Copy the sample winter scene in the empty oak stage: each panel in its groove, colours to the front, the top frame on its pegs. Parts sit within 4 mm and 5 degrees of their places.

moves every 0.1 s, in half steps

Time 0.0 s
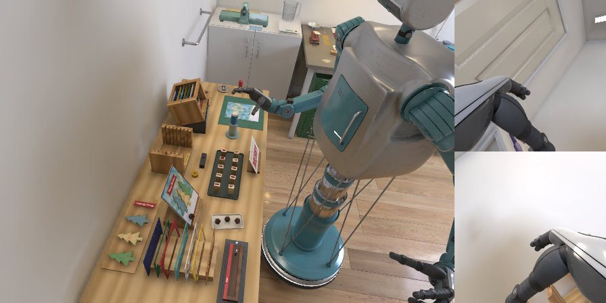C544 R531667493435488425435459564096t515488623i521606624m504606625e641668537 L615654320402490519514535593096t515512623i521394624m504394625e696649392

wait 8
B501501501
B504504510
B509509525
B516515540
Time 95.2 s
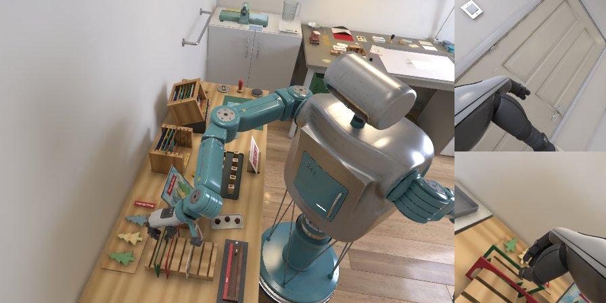C544 R469697359490600501401490513012t515533625i521560625m504560625e510644428 L657699293403490478476535591096t515512623i521394624m504394625e706677383

hold
R496506501500498500500
R494512503
R496518501500498500500
R500522500
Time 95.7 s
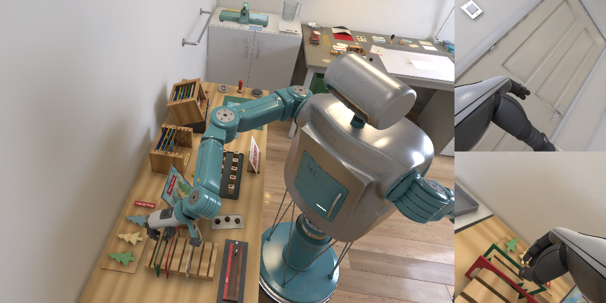C544 R468699359490600501401490511012t515533625i521560625m504560625e509645428 L657699293403490478476535591096t515512623i521394624m504394625e706677383

R503520500
R503516500e500500497
hold
hold
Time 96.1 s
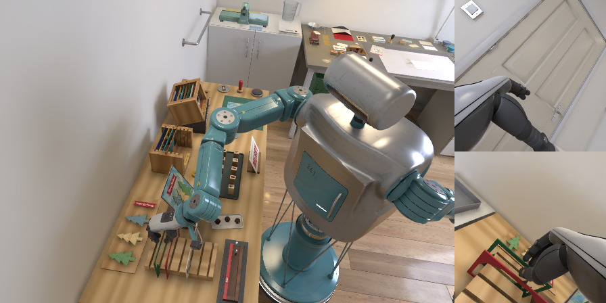C544 R469702359490600501401490511012t515533625i521560625m504560625e509646428 L657699293403490478476535591096t515512623i521394624m504394625e706677383

hold
R500500500
hold
Rt500506500i500495500m500495500
hold
Rt500506500i500494500m500495500
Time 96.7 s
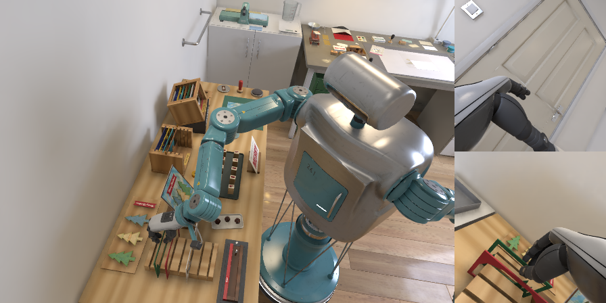C544 R469702359490600501401490511005t515537625i521557626m504557625e509646428 L657699293403490478476535591096t515512623i521394624m504394625e706677383

Rt500505500i500494500m500495500
R500492500m500497500
R500474500t501507498i499495498m500498499
R500452500t501514494i499492496m501497498
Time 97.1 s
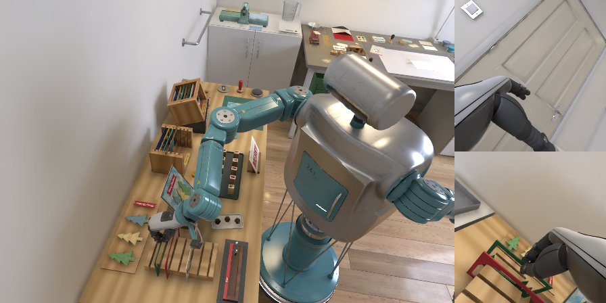C544 R469700359490600501401490511000t515539625i521553626m504553626e509645428 L657699293403490478476535591096t515512623i521394624m504394625e706677383

R500436500t502519492i499490495m501495497
R500420500
R500408500i499488495m500493497
R500412500t502517493
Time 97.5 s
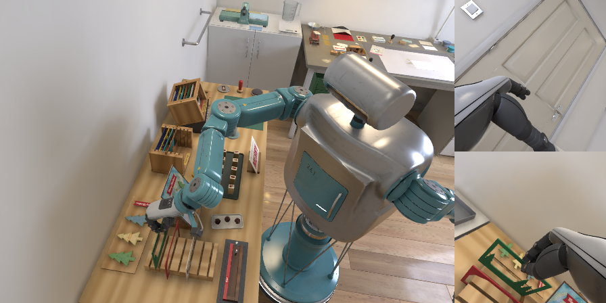C544 R469684359490600501401490511000t515541624i521553625m504554625e509637429 L657699293403490478476535591096t515512623i521394624m504394625e706677383

R500428500e509458498
R500454500
hold
hold
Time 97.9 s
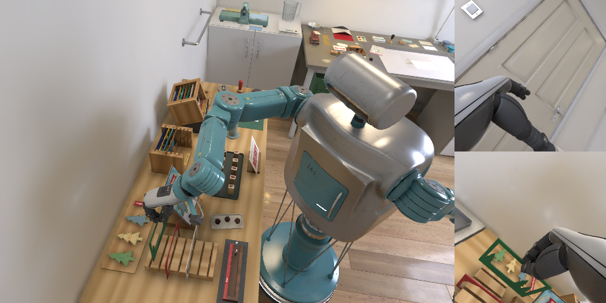C544 R469673359490600501401490511000t515541624i521553625m504553625e511631428 L657699293403490478476535591096t515512623i521394624m504394625e706677383

hold
R501470499
R500438500
R500410506501500510500
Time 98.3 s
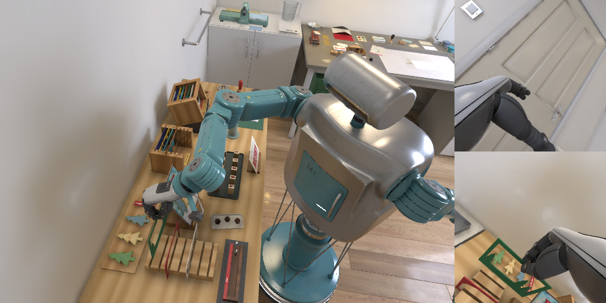C544 R469669359490600501401490511000t515541624i521553625m504553625e511628428 L657699293403490478476535591096t515512623i521394624m504394625e706677383

R498404518503500521500
R490424546504500531500e488454546
R479458575505500536500
R473488599505500539500
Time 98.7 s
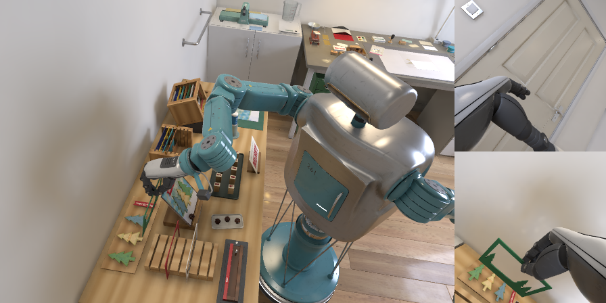C544 R466652368470595504405470510000t515541624i521553625m504553625e509620437 L657699293403490478476535591096t515512623i521394624m504394625e706677383

R474506606505500536500
R478514611505500536500e472502606
R481520611505500533500e480504601
R484522611504500523500e486512601
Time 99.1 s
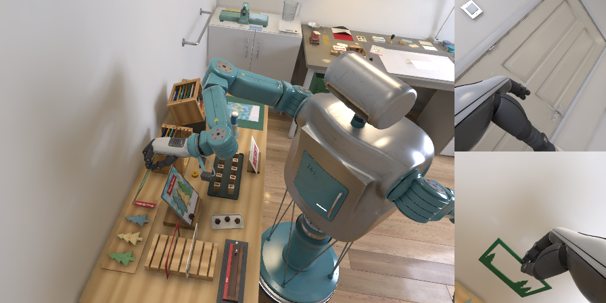C544 R460653391446584506417445509000t515541624i521553625m504553625e503620459 L657699293403490478476535591096t515512623i521394624m504394625e706677383

R487522611502500511500e494512605
R490520614
R492518614502502496500
R494518613502502490500
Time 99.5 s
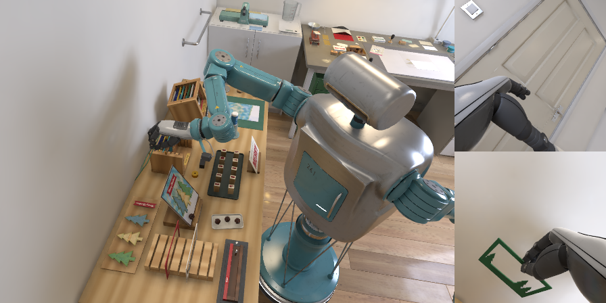C544 R458657415442581507419442508000t515541624i521553625m504553625e503624483 L657699293403490478476535591096t515512623i521394624m504394625e706677383

R497518613501502486500e531524612
R501516615498500477500e545526619
R505516614498500467500e553530613
R507516612496502463500
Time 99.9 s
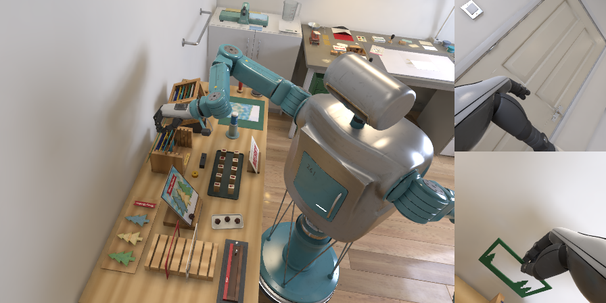C544 R459661440456590506411455509000t515541624i521553625m504553625e512630507 L657699293403490478476535591096t515512623i521394624m504394625e706677383

R510516612498502462500
R513520610498502462500
R514526603498500464500
R512536576497500473500
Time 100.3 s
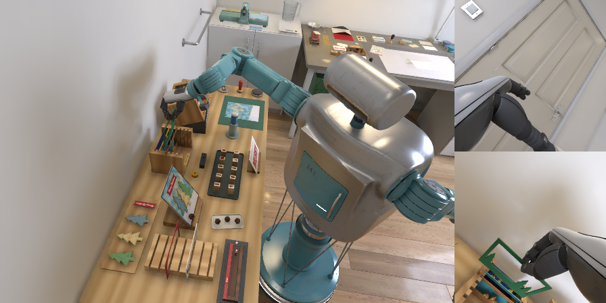C544 R462666462482598504402481510000t515541624i521553625m504553625e524640524 L657699293403490478476535591096t515512623i521394624m504394625e706677383

R508542544500502482500
R502530517
R501512504500500497500
R500500500
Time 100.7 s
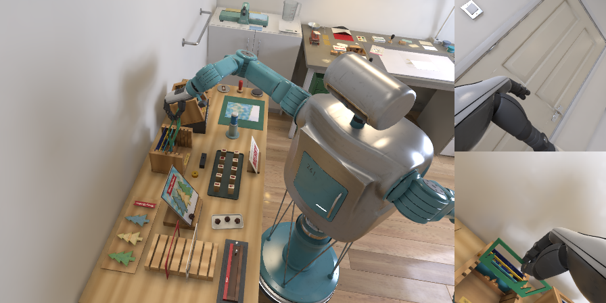C544 R464672468490599504401489510000t515541624i521553625m504553625e528643527 L657699293403490478476535591096t515512623i521394624m504394625e706677383

hold
hold
R500504500
R501510501
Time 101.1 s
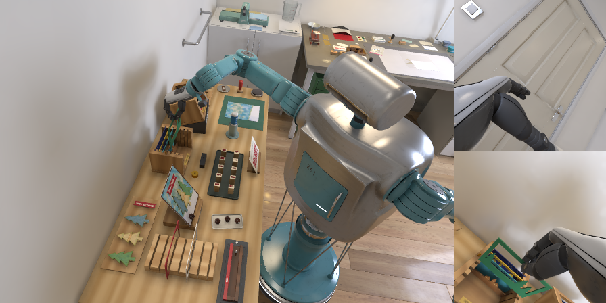C544 R464672468490599504401489510000t515541624i521553625m504553625e528643527 L657699293403490478476535591096t515512623i521394624m504394625e706677383

R500516503
R499516501
R499516499
R501516499
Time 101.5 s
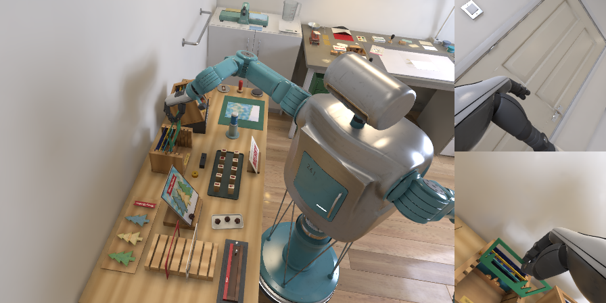C544 R464676468490599504401489510000t515541624i521553625m504553625e528644527 L657699293403490478476535591096t515512623i521394624m504394625e706677383

R500516500t501517493m501493496
R500514500
R500510500
hold
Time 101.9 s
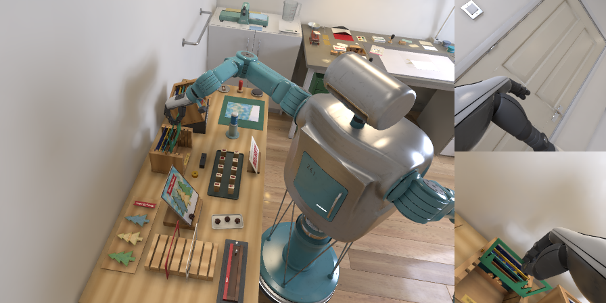C544 R464678468490599504401489510000t515541624i521553625m505553625e529644528 L657699293403490478476535591096t515512623i521394624m504394625e706677383

hold
hold
R500520500499498501500
R500542500
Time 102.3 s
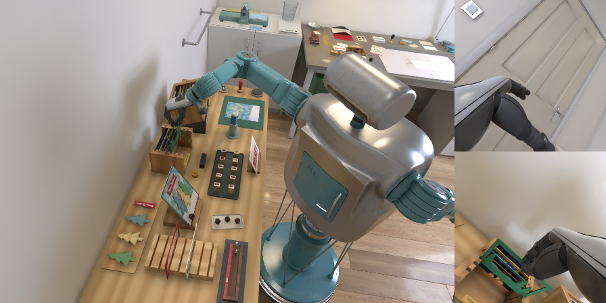C544 R464681468489599503401489510000t515541624i521553625m505553625e529645528 L657699293403490478476535591096t515512623i521394624m504394625e706677383

R501560501
R501568501499500501500
R500566500
R500558500
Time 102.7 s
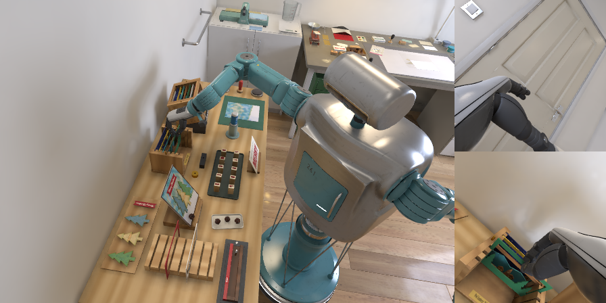C544 R464695468489599503401488510000t515541624i521553625m505553625e531647529 L657699293403490478476535591096t515512623i521394624m504394625e706677383

R500544500
R500532500
R500518500
hold
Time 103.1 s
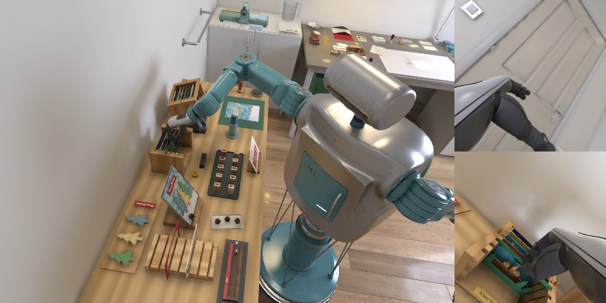C544 R464701468489599502401488510000t515541624i521553625m505553625e530647529 L657699293403490478476535591096t515512623i521394624m504394625e706677383

hold
hold
R500498500t501509497i500494498m500496498
R500496500t500499500i500499500m500499500
R500490500i500501500m500501500
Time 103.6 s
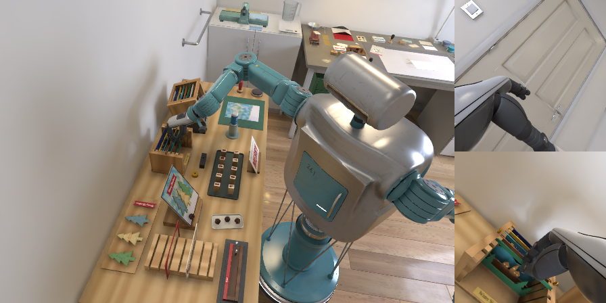C544 R464700468489599502401488510000t515539624i521553626m505553625e530647529 L657699293403490478476535591096t515512623i521394624m504394625e706677383

R499484499t500499500i500502500m500502500
R497466494501500504500t500499500i500503500m500503500
R491448484501500513500t500498500i500503500m500503500
R478438461502500523500t500494500i500506500m500506500
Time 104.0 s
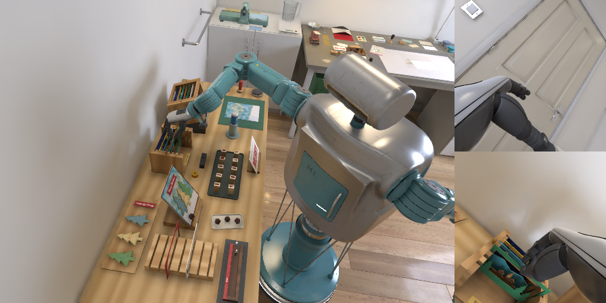C544 R462692466482598503402482510004t515537625i521557626m505557625e530646528 L657699293403490478476535591096t515512623i521394624m504394625e706677383

R465442437504500531500t500494499
R458456417505500536500t500496500e431462438
R455468406504500537500m499502500e426454424
R460470402502500536500
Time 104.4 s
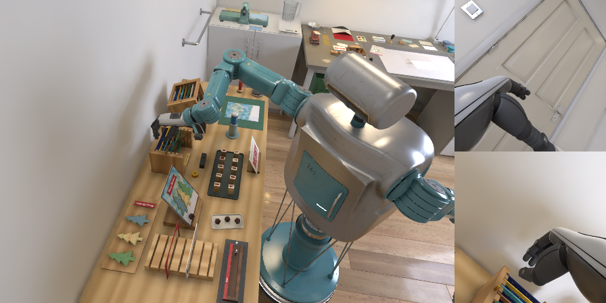C544 R452682448458591506410458509014t515532624i521561626m504561625e517639516 L657699293403490478476535591096t515512623i521394624m504394625e706677383

R464474400502500536500
R470476395503500530500
R477476394502500523500
R484478393499500514500e462482389
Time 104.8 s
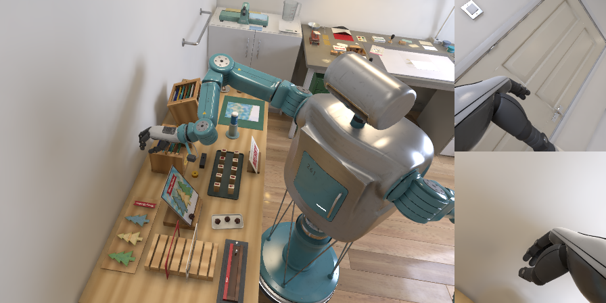C544 R446677427442581507420441508014t515532625i521561626m504562625e504634494 L657699293403490478476535591096t515512623i521394624m504394625e706677383

R492482392500500508500e472482391
R503484390e480488391
R514486390e489492395
R527486392e497492398
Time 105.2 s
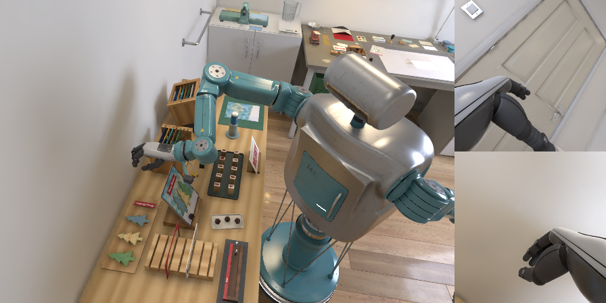C544 R447673403440580507421439509014t515532625i521561626m504562625e500631471 L657699293403490478476535591096t515512623i521394624m504394625e706677383

R537490397e502500401
R549492402e509502403
R557496405499500499500e516498407
R566500411498500489500
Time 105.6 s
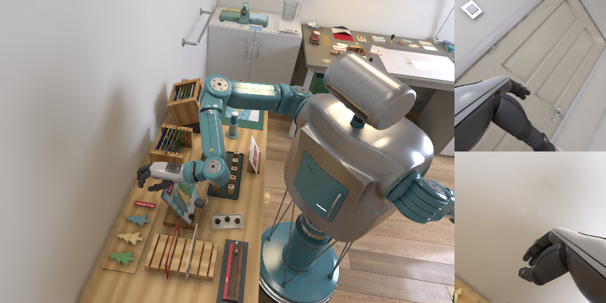C544 R458672383441580507420441509014t515532625i521561626m504562625e502631450 L657699293403490478476535591096t515512623i521394624m504394625e706677383

R569508419497500476500
R572520427498500467500
R574534433495500464500e521514443
R574546439495500464500e523518445
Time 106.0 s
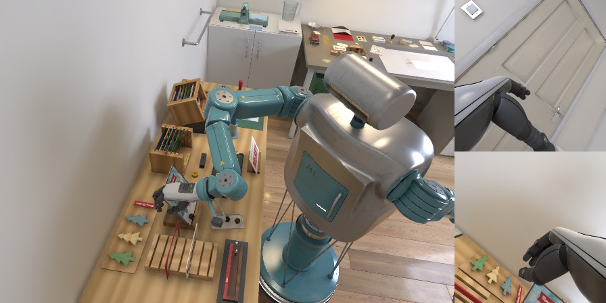C544 R474678367461592505409461511014t515532625i521561626m504562625e506633436 L657699293403490478476535591096t515512623i521394624m504394625e706677383

R574552444496500463500
R571560453496500463500
R566564460496500466500
R545562473496500474500
